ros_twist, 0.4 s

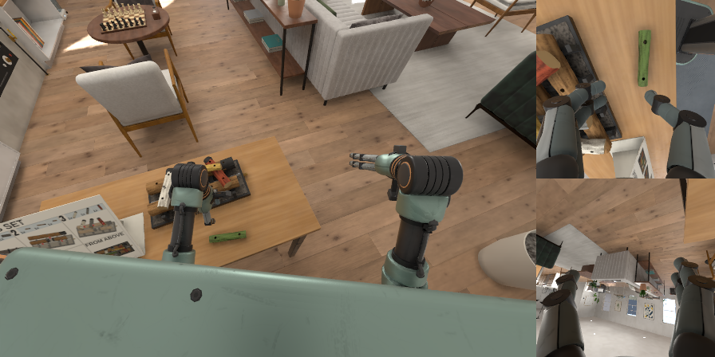R 493 -287 380, 68 -13 -72, 2 99 -16, 126, tips 0 -75 146, 12 74 147, -12 74 147. L 367 221 176, 0 0 -100, -99 -15 0, 54, tips 0 36 145, 12 -35 146, -12 -35 147. Base. Camera 126 -3 847, 50 5 -86, 10 -100 -1

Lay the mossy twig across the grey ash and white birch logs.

right_twist: {linear: {x: 0.001, y: -0.004, z: -0.002}, angular: {x: -0.01, y: 0.00, z: 0.00}}
right_gripper: {position: 0.126}
right_thumb: {thumb_x: 0.000, thumb_y: 0.000, thumb_z: 0.000}
right_index: {index_x: 0.000, index_y: 0.000, index_z: 0.000}
right_middle: {middle_x: 0.000, middle_y: 0.000, middle_z: 0.000}
left_twist: {linear: {x: 0.001, y: -0.004, z: -0.001}, angular: {x: 0.00, y: 0.00, z: 0.00}}
left_gripper: {position: 0.054}
left_thumb: {thumb_x: 0.000, thumb_y: 0.000, thumb_z: 0.000}
left_index: {index_x: 0.000, index_y: 0.000, index_z: 0.000}
left_middle: {middle_x: 0.000, middle_y: 0.000, middle_z: 0.000}
cmd_vel: {linear: {x: -0.055, y: -0.165}, angular: {z: 0.237}}
